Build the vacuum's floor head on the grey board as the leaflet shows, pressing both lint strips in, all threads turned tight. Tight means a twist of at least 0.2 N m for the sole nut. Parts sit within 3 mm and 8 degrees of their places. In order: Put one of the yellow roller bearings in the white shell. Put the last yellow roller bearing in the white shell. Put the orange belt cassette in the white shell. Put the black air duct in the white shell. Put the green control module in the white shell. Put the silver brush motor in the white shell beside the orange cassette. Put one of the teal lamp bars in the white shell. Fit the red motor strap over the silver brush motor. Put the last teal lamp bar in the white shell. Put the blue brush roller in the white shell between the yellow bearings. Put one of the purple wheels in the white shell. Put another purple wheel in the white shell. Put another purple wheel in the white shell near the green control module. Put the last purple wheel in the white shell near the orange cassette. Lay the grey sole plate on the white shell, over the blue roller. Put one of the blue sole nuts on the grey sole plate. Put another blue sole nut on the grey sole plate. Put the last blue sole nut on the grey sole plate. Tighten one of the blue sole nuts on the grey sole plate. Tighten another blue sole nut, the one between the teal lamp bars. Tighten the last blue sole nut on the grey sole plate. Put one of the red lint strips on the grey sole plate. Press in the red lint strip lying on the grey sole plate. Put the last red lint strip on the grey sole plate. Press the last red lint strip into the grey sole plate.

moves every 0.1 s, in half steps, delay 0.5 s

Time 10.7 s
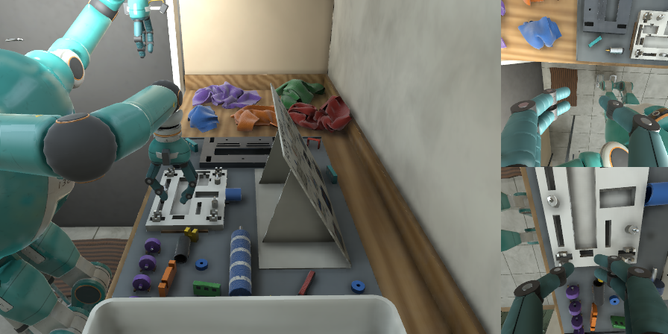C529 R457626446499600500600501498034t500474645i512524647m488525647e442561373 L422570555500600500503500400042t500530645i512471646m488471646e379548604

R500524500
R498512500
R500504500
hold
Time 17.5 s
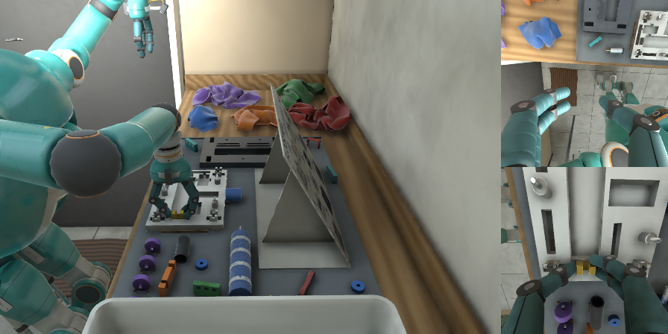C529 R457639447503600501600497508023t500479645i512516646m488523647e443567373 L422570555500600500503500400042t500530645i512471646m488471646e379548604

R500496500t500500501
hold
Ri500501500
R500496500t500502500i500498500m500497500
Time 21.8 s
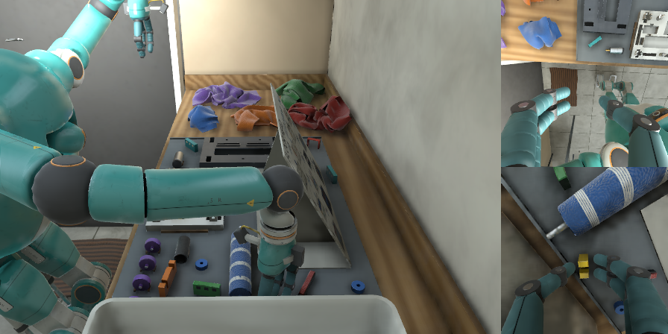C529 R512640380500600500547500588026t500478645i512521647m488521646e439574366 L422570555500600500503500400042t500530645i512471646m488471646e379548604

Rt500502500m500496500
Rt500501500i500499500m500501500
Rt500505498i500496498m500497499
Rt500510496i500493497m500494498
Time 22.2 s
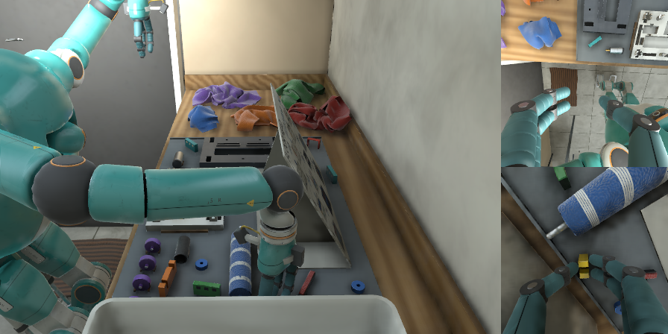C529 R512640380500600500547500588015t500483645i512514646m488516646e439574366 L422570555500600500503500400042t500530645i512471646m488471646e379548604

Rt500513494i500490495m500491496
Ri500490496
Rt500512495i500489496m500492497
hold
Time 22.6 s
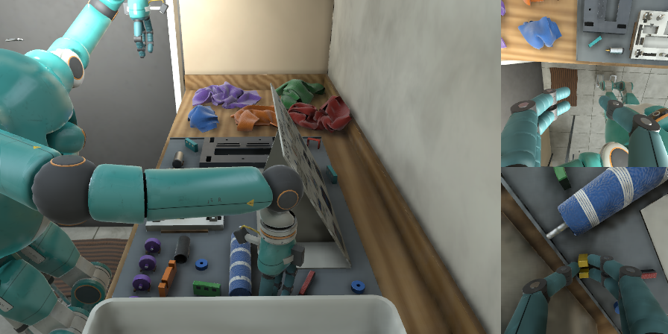C529 R512640380500600500547500588011t500485646i512512647m488513647e439574366 L422570555500600500503500400042t500530645i512471646m488471646e379548604

hold
R500476500
R496448507500498500500
R485430534500494500500
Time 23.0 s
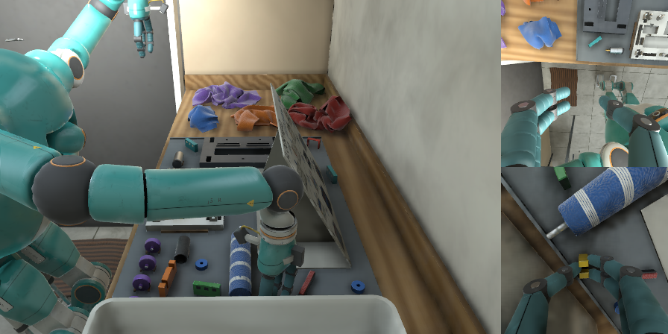C529 R512640380500600500547500588008t500487645i512512646m488512646e439574366 L422570555500600500503500400042t500530645i512471646m488471646e379548604

R472430564500492500500
R462446590500490500500e491466494
R452470608500486500500e500474502
R448488616502486502500e504484509
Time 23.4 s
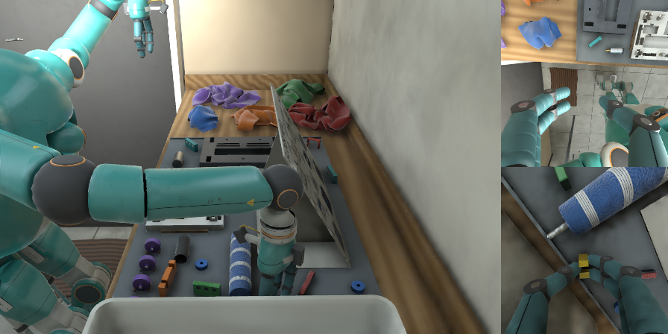C529 R512638380500600500547500588008t500487645i512512647m488512646e439573365 L422570555500600500503500400042t500530645i512471646m488471646e379548604

R448496618502486500500
R448502616502486500500
R448500616502486500500
R448498618500486502500
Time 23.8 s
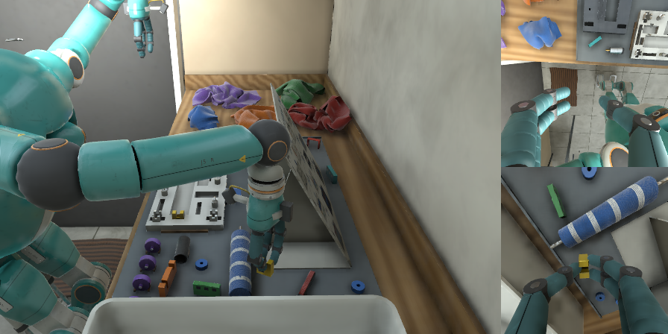C529 R506624393501600500542500591008t500487645i512512647m488512646e437565364 L422570555500600500503500400042t500530645i512471646m488471646e379548604

R448500618500486502500e531494554
R448500618502486500500
R448500616502484500500
R448502616502484500500
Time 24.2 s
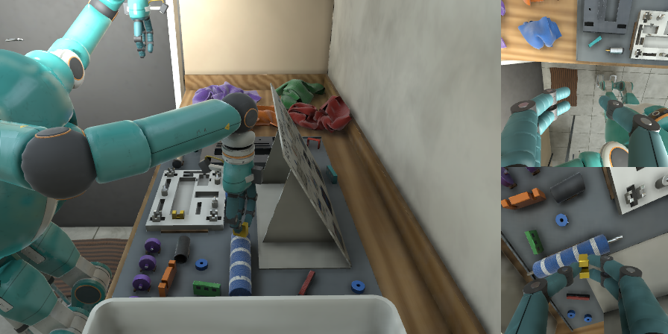C529 R494623418501600500532500595008t500487645i512512647m488512646e439563367 L422570555500600500503500400042t500530645i512471646m488471646e379548604

R448500616500486500500e529494584
R448500618500486500500
R448502616502486500500
R449506612502486500500
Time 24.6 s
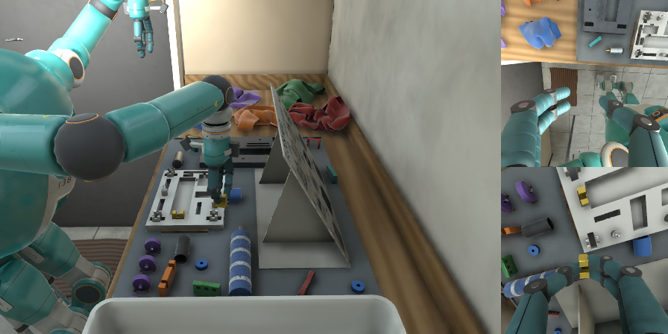C529 R482622443501600500521500598008t500487645i512512647m488512646e445563378 L422570555500600500503500400042t500530645i512471646m488471646e379548604

R453510606500488500500t500511496i500488495
R461520588500490500500e503506582
R469532567502490500500e500512566
R481536539
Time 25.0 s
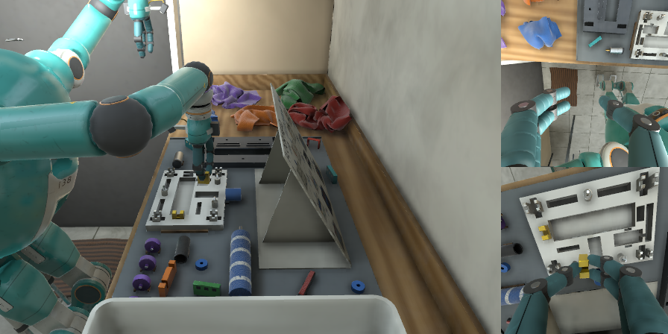C529 R470623468501600499510501600008t500487645i512512647m488512646e451562396 L422570555500600500503500400042t500530645i512471646m488471646e379548604

R493536515
R500526502
R500518500
R500510500
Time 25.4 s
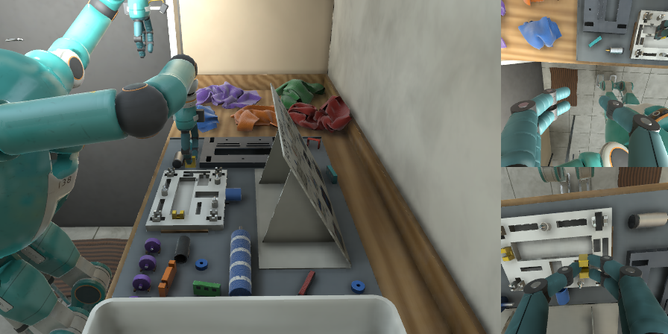C529 R459625491500600499501501600008t500487645i512512647m488512646e453564417 L422570555500600500503500400042t500530645i512471646m488471646e379548604

R500506500
R500504500
hold
hold
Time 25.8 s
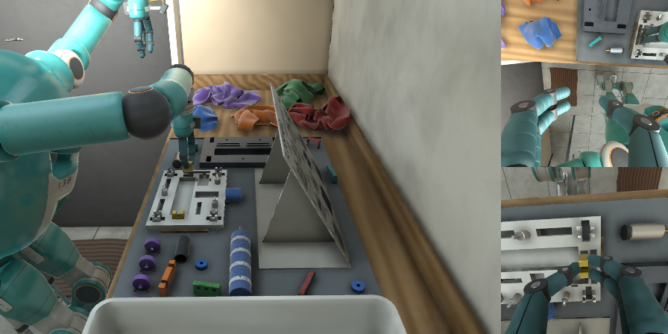C529 R456632496500600500498500600008t500487645i512512647m488512646e453568422 L422570555500600500503500400042t500530645i512471646m488471646e379548604

hold
hold
R498500500503498497500
R498500500506496493500
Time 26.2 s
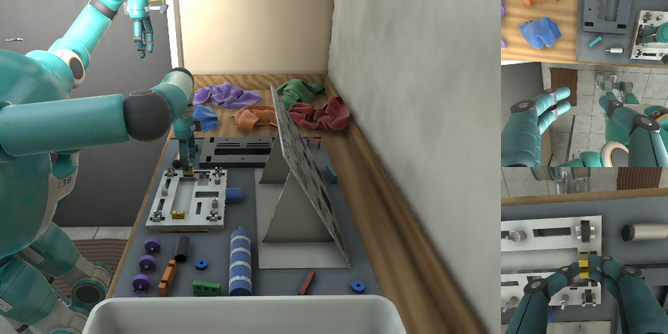C529 R456634496500600500498500600008t500487645i512512647m488512646e453569422 L422570555500600500503500400042t500530645i512471646m488471646e379548604

R498504500505498495500
R498506500503500497500
R498506500
R498504500
R498504500500500502500
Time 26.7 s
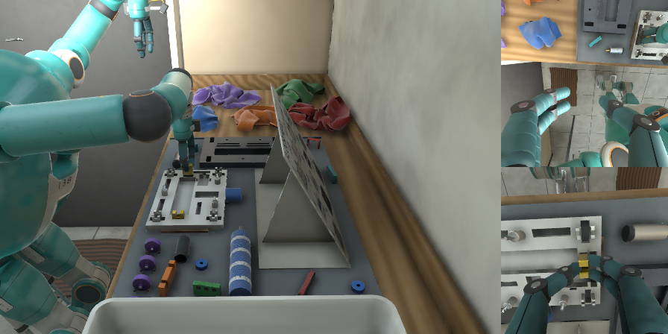C529 R456634496502600502497498600008t500487645i512512647m488512646e453569421 L422570555500600500503500400042t500530645i512471646m488471646e379548604

R500504500499500506500
R502508498500500510500
R504510499499500512500
R504508501500500508500
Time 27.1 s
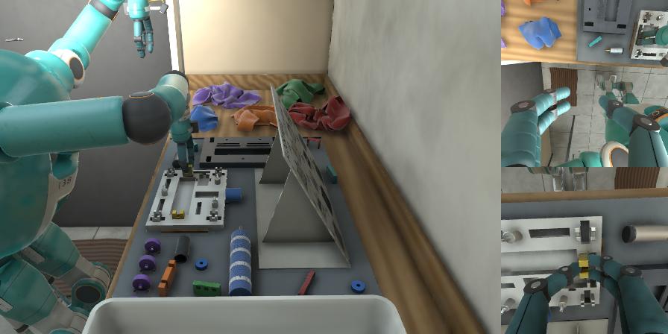C529 R456635496504600504497497600008t500487645i512512647m488512646e453569420 L422570555500600500503500400042t500530645i512471646m488471646e379548604

hold
hold
hold
R500506500t500506498i500494498m500496499
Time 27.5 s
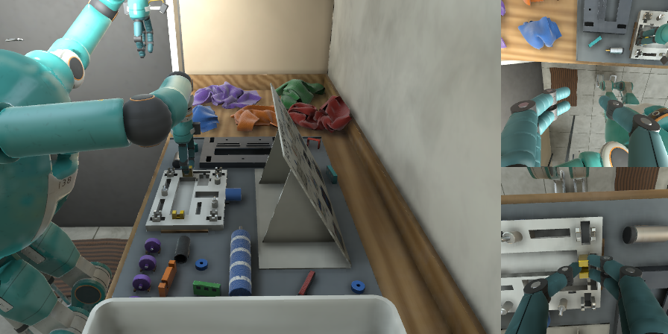C529 R456637496499600503497497600008t500487645i512512647m488512646e453571420 L422570555500600500503500400042t500530645i512471646m488471646e379548604

R500510500t500501500i500499500m500499500
R500510500t500499500i500502500m500501500
Rt500497500i500503500m500503500
Rt500496499i500504499m500504499
Rm500503500
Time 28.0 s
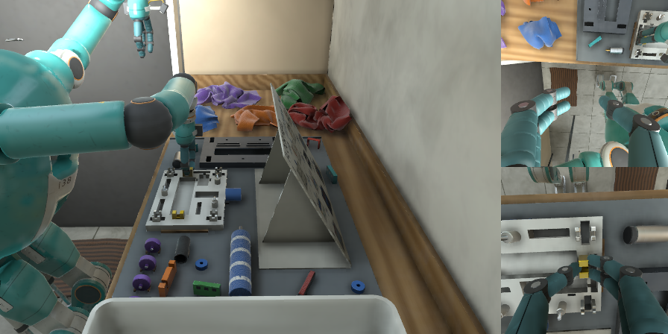C529 R456637496497600503497497600008t500487645i512512646m488512646e453572420 L422570555500600500503500400042t500530645i512471646m488471646e379548604

Rt500498500i500503500
Rm500502500
R500496498t500497500i500504500m500504500
R499478496500502500500t500497500
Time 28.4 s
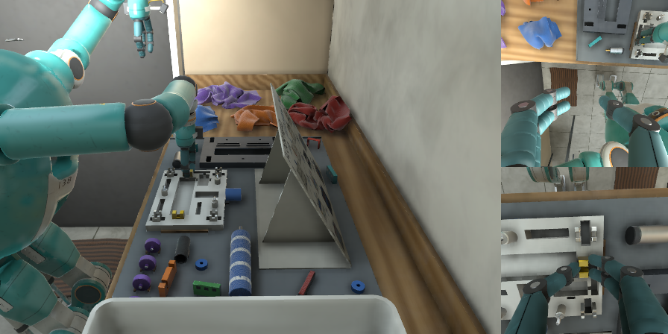C529 R456639496497600503497497600012t500485646i512514647m488514646e453573420 L422570555500600500503500400042t500530645i512471646m488471646e379548604

R500456490500508500500
R501446457500524500500e499462457
R501450420498542500500e496458421
R500466394498552500500e491470400
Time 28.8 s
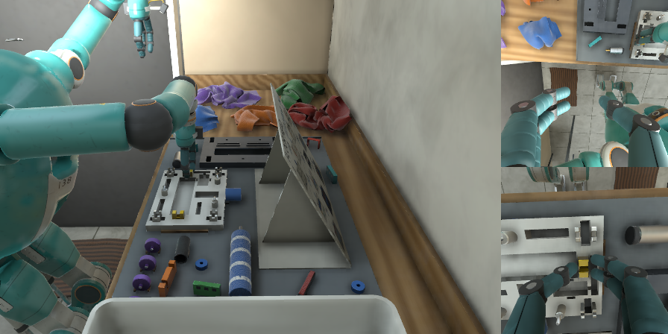C529 R456639496497600503497497600019t500481645i512517647m488517646e453573420 L422570555500600500503500400042t500530645i512471646m488471646e379548604

R503482382498558500500e482482384
R502490378500560500500e472486383
R502498378498560502500e463488386
R502500378498560502500e454492390
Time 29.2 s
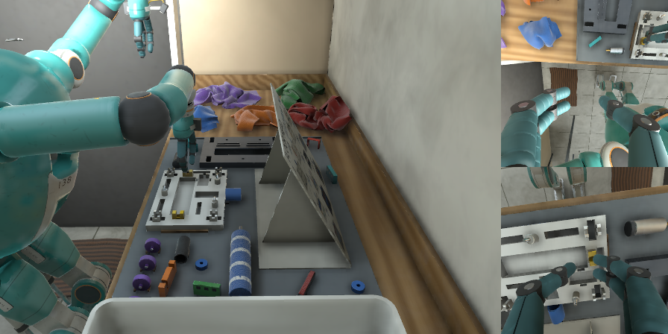C529 R457629490498600504510497599025t500479645i512521646m488520646e453568415 L422570556500600500503500400042t500530645i512471646m488471646e379548604

R501500380498558502500e445490394
R502500378498558502500e437488403
R502500378498558502500
R502500378498560502500
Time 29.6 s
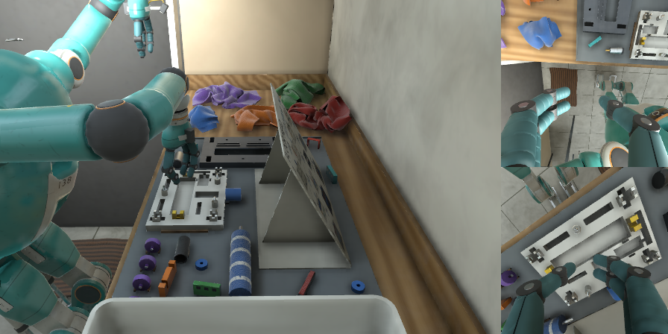C529 R458625464500600504551497586025t500479645i512521646m488520646e450563391 L422570555500600500503500400042t500530645i512471646m488471646e379548604

R502502378496560501500
R501504384496556501500
R501506390498554502500
R502512406498546500500
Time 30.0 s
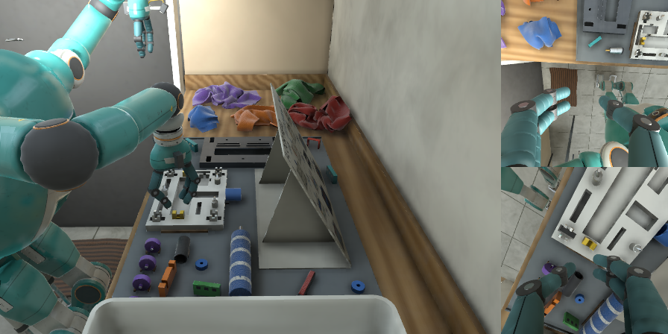C529 R459625437500600503584498555025t500479645i512521646m488520646e439561367 L422570555500600500503500400042t500530645i512471646m488471646e379548604

R502518425498536500500
R502524453498524502500
R501528476498512500500
R500522492500504500500e498500500
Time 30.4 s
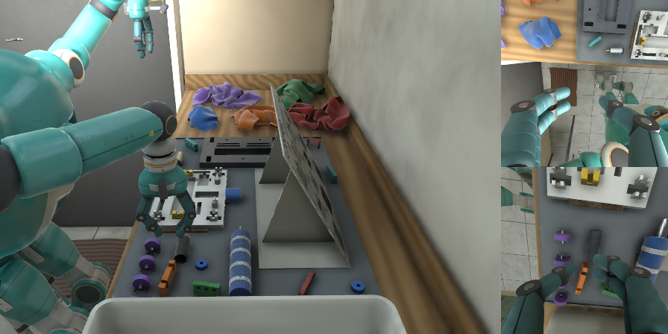C529 R460626410500600501599500514025t500479645i512521646m488520646e422559349 L422570555500600500503500400042t500530645i512471646m488471646e379548604

R500510500e503498503
R502502502e503496503
R500502500e500498500
hold
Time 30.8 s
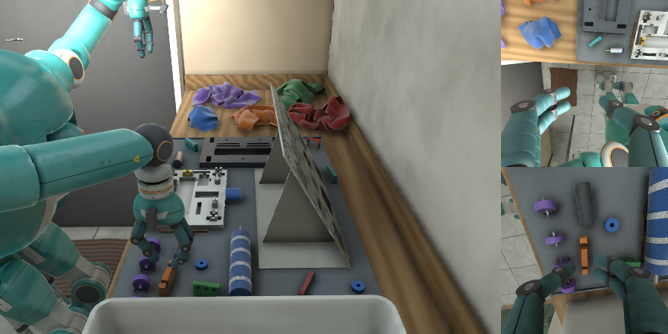C529 R460630396500600500599500489025t500479645i512521646m488520646e411559342 L422570555500600500503500400042t500530645i512471646m488471646e379548604

hold
R498516502
R498530502
R498532500
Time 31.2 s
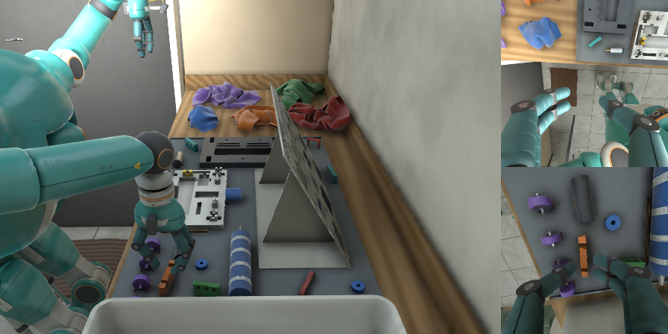C529 R461633396500600500599500488025t500479645i512521646m488520646e411559342 L422570555500600500503500400042t500530645i512471646m488471646e379548604

R500526500
R500516500
hold
hold
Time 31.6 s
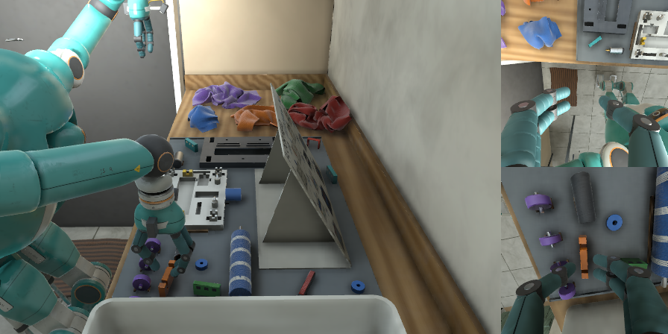C529 R460635396500600500599500488025t500479645i512521646m488520646e411559342 L422570555500600500503500400042t500530645i512471646m488471646e379548604

hold
Rt500504500i500496500m500496500
hold
Rt500504500i500496500
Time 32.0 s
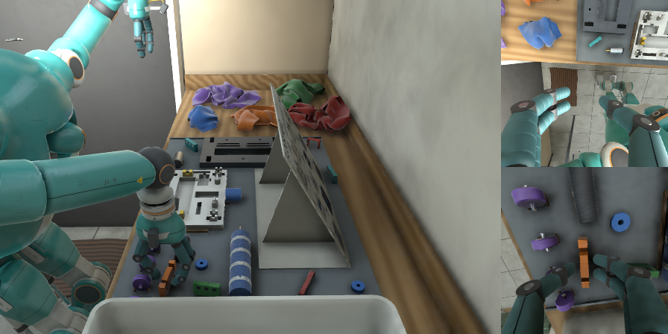C529 R460640396500600500599500488025t500479645i512521646m488520646e412562342 L422570555500600500503500400042t500530645i512471646m488471646e379548604

Rt500504500i500496500m500496500
Rt500504500i500496500m500496500
Rt500504500i500496500
Rt500504500i500496500m500496500
Rt500502500i500496500m500496500
Ri500499500m500499500
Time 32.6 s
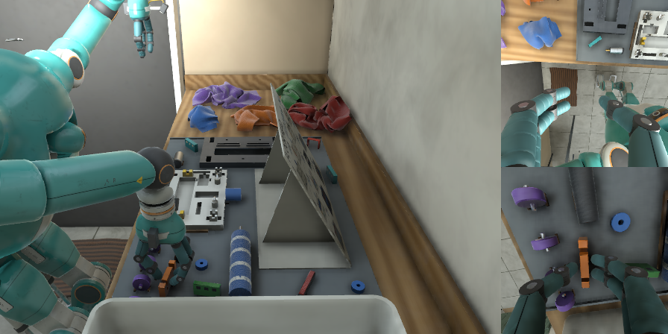C529 R460640396500600500599500488018t500482645i512517646m488517646e412562342 L422570555500600500503500400042t500530645i512471646m488471646e379548604

Rt500506497i500496498m500496498
Rt500511495i500492497m500493497
Rt500513494i500491496m500491496
Ri500490496
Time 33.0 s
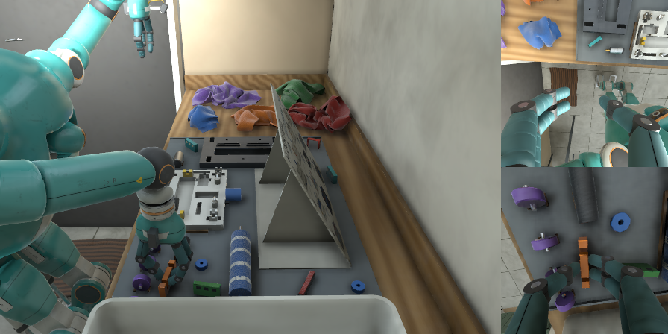C529 R460640396500600500599500488010t500486646i512513647m488513647e412562342 L422570555500600500503500400042t500530645i512471646m488471646e379548604

hold
hold
R501476504500496500500
R501450513500490500500
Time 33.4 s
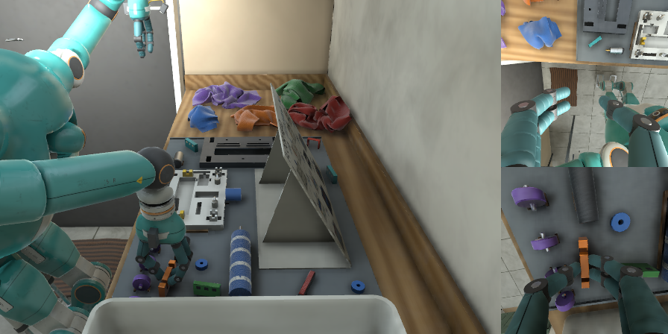C529 R460640396500600500599500488008t500488645i512512646m488512646e412562342 L422570555500600500503500400042t500530645i512471646m488471646e379548604

R502440546500476500500
R505444581500460500500
R507460608500450500500e575494553
R506480622500444500500e588498568
R508492626500442500500
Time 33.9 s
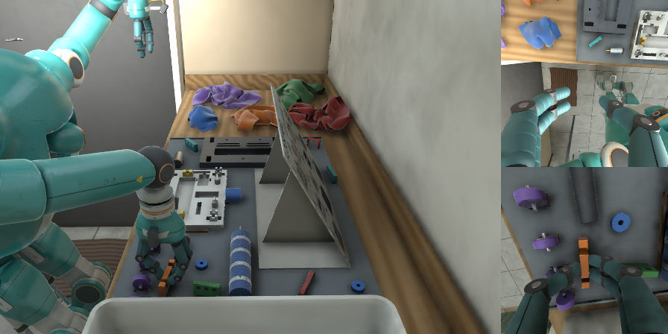C529 R460638396500600500599500490007t500488645i512512646m488512646e412561342 L422570555500600500503500400042t500530645i512471646m488471646e379548604

R508496626500440500500
R508500626500442500500
R507502628500442500500e571508605
R507500628500442500500e560502609
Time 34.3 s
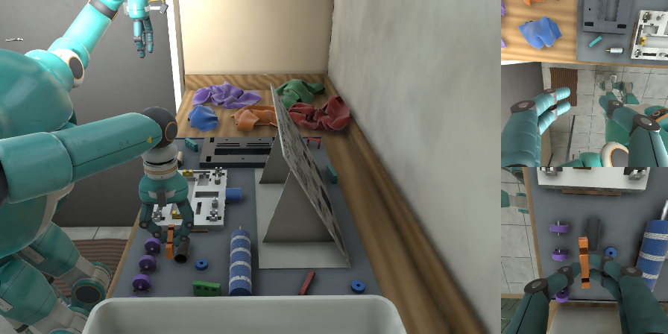C529 R461626412500600500599500517007t500488645i512512646m488512646e421559349 L422570555500600500503500400042t500530645i512471646m488471646e379548604

R506500626500442500500
R506500626502442500500
R508498626502442498500
R508504624500442498500
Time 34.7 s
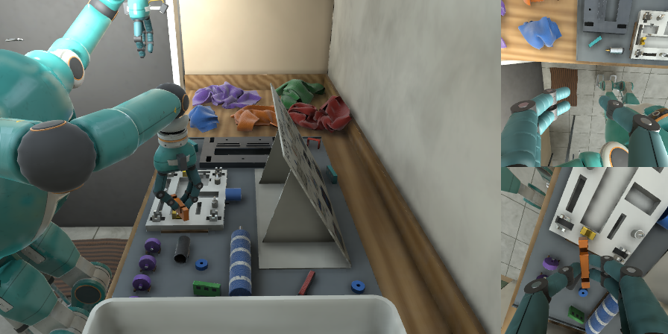C529 R461625440500600500582500558007t500488645i512512646m488512646e440561369 L422570555500600500503500400042t500530645i512471646m488471646e379548604

R506508616500446500500e509510612
R505512599502454500500e501506600
R505516579502462498500
R504524550500474498500
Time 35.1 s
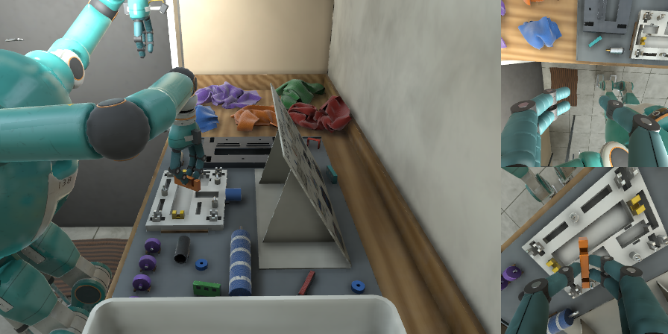C529 R462625468500600499549501587007t500488645i512512646m488512646e451563394 L422570555500600500503500400042t500530645i512471646m488471646e379548604

R501528525500488498500
R500526508
R500516502502498500500
R500510500
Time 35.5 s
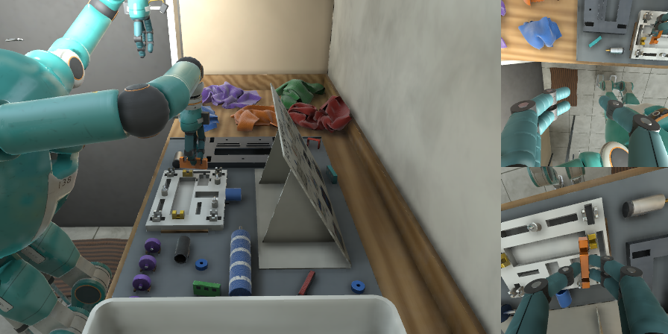C529 R463627493499600499510501599007t500488645i512512646m488512646e453565420 L422570555500600500503500400042t500530645i512471646m488471646e379548604

R502506500
hold
R500502498
hold
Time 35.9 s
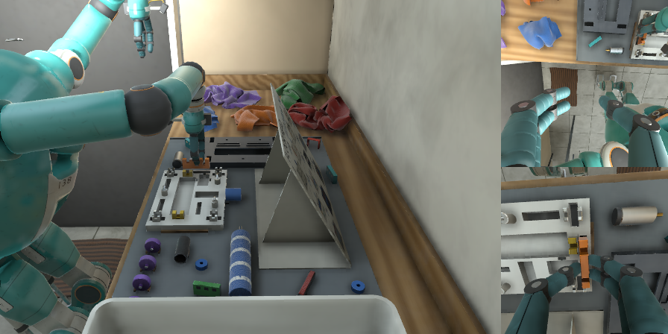C529 R463632501500600499498501600007t500488645i512512646m488512646e452569427 L422570555500600500503500400042t500530645i512471646m488471646e379548604

hold
hold
R498500498509502496500t500511496m500491496
R499502496516502491500
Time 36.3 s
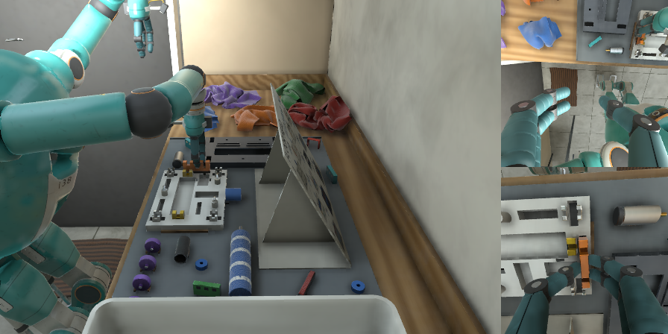C529 R463634501500600500497500600007t500488645i512512646m488512646e452570427 L422570555500600500503500400042t500530645i512471646m488471646e379548604

R499506496512500492500
R496508499505500495500
R496506501
R496504501
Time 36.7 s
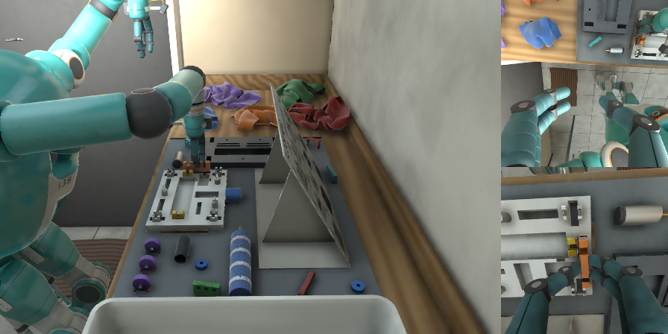C529 R463634501500600500497500600007t500488645i512512646m488512646e452570427 L422570555500600500503500400042t500530645i512471646m488471646e379548604

R498504500500500502500
R500504500499500504500
R502506500500500508500
R504508501500500510500
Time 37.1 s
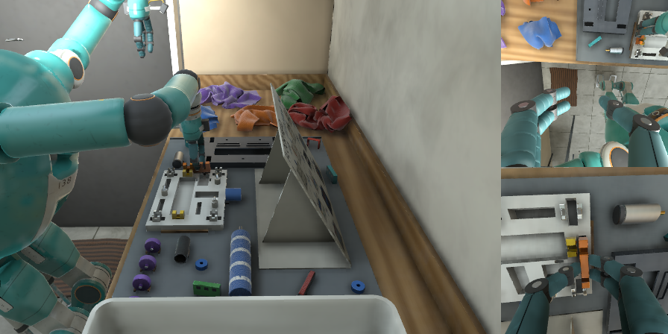C529 R463635500505600509498492600007t500488645i512512646m488512646e453571421 L422570555500600500503500400042t500530645i512471646m488471646e379548604

R502506500501500506500
hold
hold
R500506500t500508497i500493497m500493498
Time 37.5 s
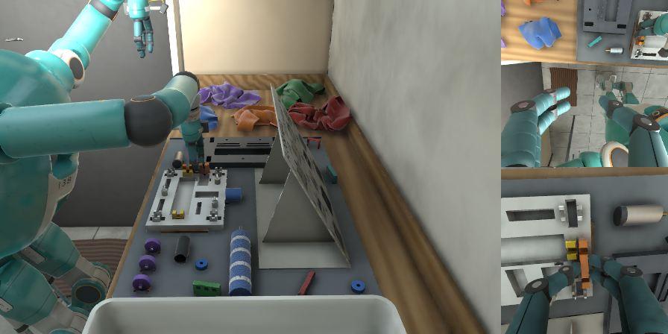C529 R462636500504600508498492600007t500488645i512512646m488512646e453572421 L422570555500600500503500400042t500530645i512471646m488471646e379548604

R500510500t500503499i500497499m500498499
R500510500t500499500i500501500m500501500
Rt500498500i500502500m500502500
Rt500496500i500503500m500503500
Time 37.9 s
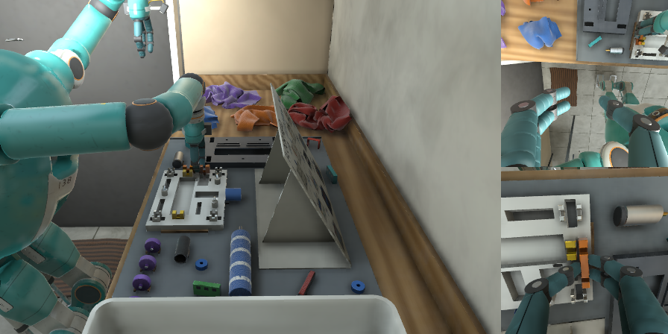C529 R463637500499600509499491600007t500488645i512512646m488512646e453573421 L422570555500600500503500400042t500530645i512471646m488471646e379548604

hold
Ri500502500
Rt500496501
Rt500496501
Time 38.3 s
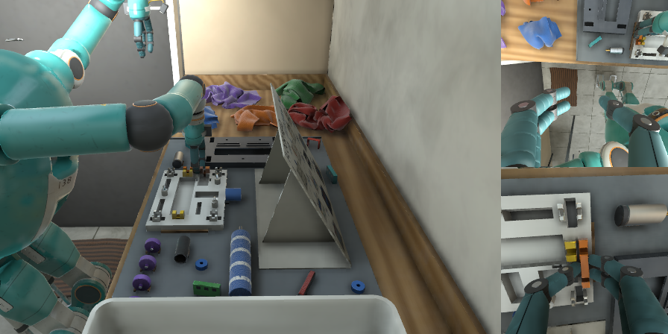C529 R463638500499600509499491600009t500487645i512513647m488513646e453574421 L422570555500600500503500400042t500530645i512471646m488471646e379548604

Rt500495501
hold
hold
R501482496498504500500t500491502i500504500m500504500
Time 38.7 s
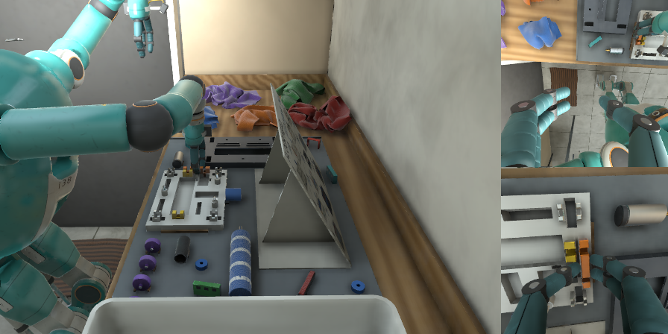C529 R463639500499600509499491600013t500486644i512516647m488516646e453574421 L422570555500600500503500400042t500530645i512471646m488471646e379548604

R500460490498508500500t500482501i500512500m500512500
R500444461500524500500t500487500e501460465
R501444431498542502500t500494500e498456432
R500458404498554502500t500501500e495466411
